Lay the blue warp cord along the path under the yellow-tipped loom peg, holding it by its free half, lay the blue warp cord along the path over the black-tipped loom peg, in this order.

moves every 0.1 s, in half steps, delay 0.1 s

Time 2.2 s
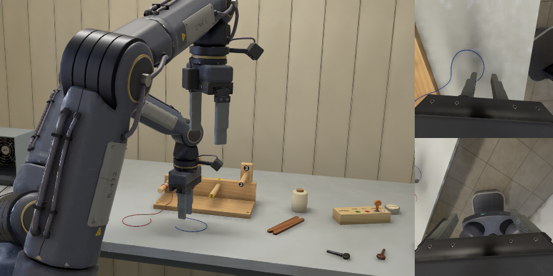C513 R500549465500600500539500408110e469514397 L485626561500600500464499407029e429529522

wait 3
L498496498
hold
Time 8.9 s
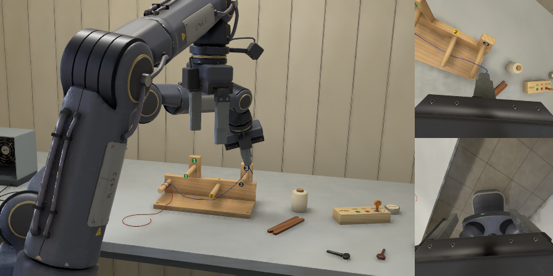C513 R500548465500600500539500408110e469514397 L529597593520589542596474508000e459541517

L547506510504468476500
L550510498506470474500
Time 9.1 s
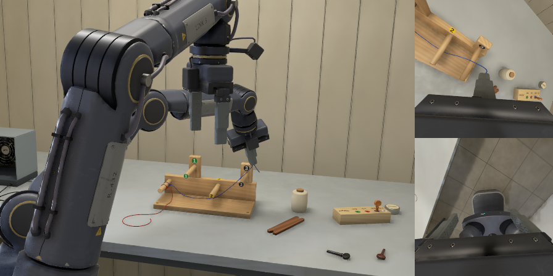C513 R500549465500600500539500408110e469514397 L535597597522586545591465522000e462545518

L549518494506470474500
L533530495500470476500
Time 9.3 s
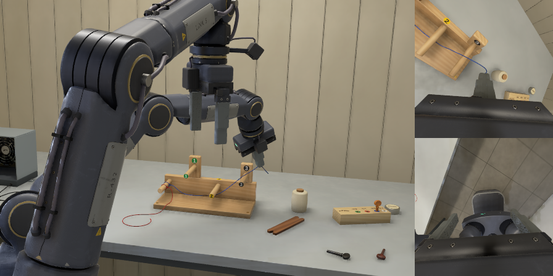C513 R500549465500600500539500408110e469514397 L540599597525583550584456531000e466547517

L516544497496472480500
L502552500495476484500
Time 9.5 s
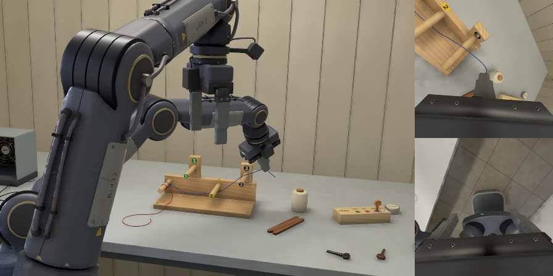C513 R500549465500600500539500408110e469514397 L543603596526581552577450540000e468549515

L498556498495482488500
L494554498497488492500
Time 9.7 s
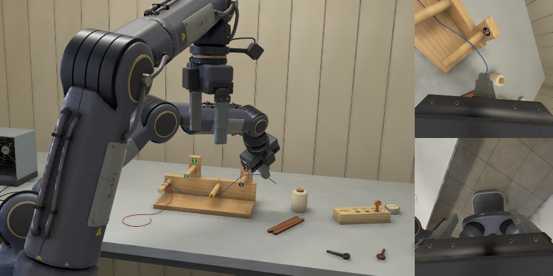C513 R500549465500600500539500408110e469514397 L543609596526581553570447547000e469550515

L492550499498492496500
L492544499
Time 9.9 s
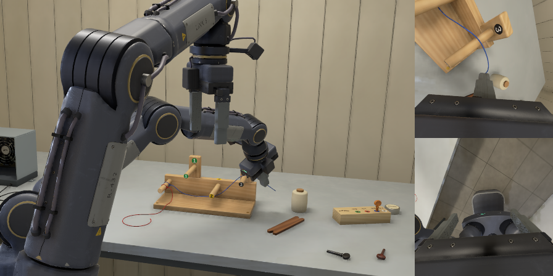C513 R500549465500600500539500408110e469514397 L543613596526581553567446550000e470551514

L490536501500498498500
L492520499
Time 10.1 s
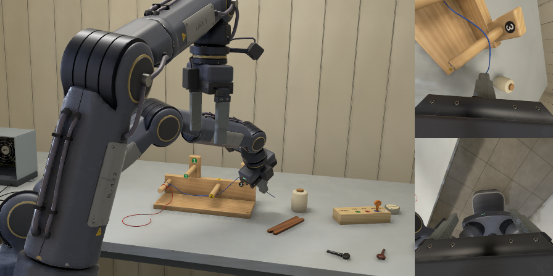C513 R500549465500600500539500408110e469514397 L542619597526581553566446552000e471552514

hold
L500498498
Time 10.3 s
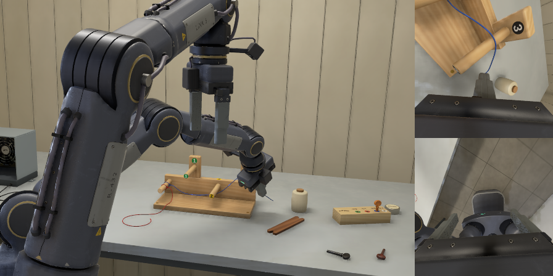C513 R500549465500600500539500408110e469514397 L542621597526581553565445552000e471552514

hold
hold
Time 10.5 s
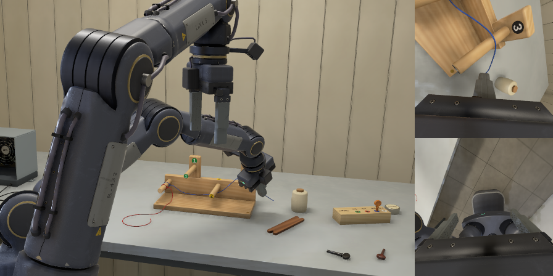C513 R500549465500600500539500408110e469514397 L542621597526581553566445552000e471552514

hold
hold
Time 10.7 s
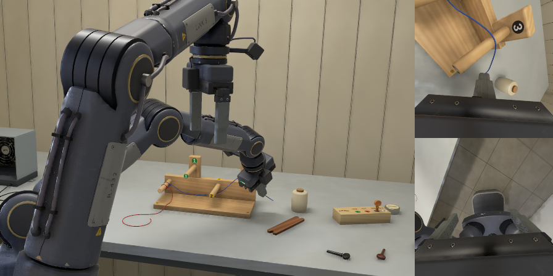C513 R500549465500600500539500408110e469514397 L542621597526581553566445552000e471552514

L498498498500500500530
hold
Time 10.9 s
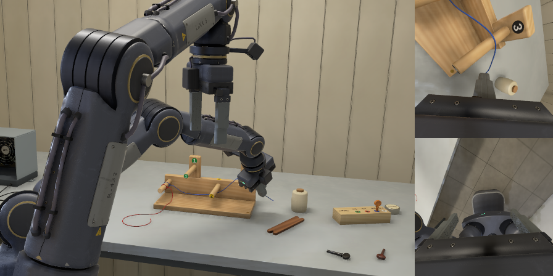C513 R500549465500600500539500408110e469514397 L542621597526581553566445552000e471552514

hold
hold
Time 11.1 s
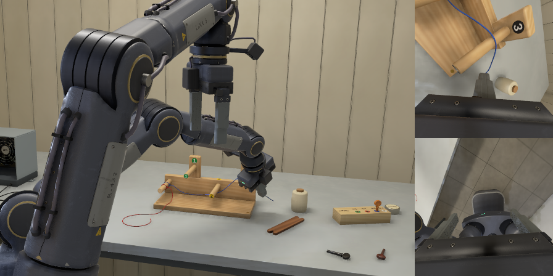C513 R500549465500600500539500408110e469514397 L542621597526581553566445552004e471552514

hold
hold
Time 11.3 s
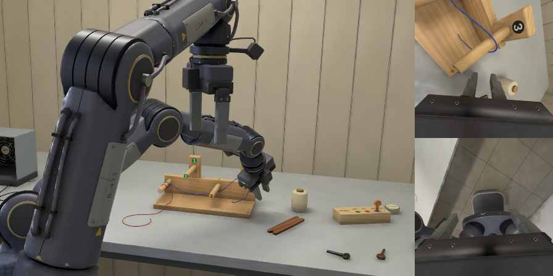C513 R500549465500600500539500408110e469514397 L542621597526581553566445552030e471552514

L498492496
L495474484
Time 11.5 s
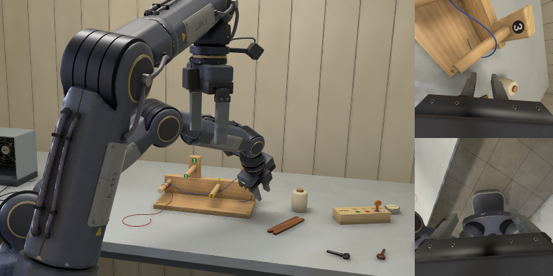C513 R500549465500600500539500408110e469514397 L542621597526581553566445552030e471552514

L492452469
L488432455
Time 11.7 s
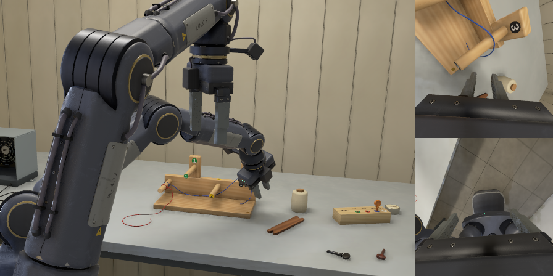C513 R500549465500600500539500408110e469514397 L541618595526581553566445552030e471551513

L482422446500500500522e465436465
L473416440
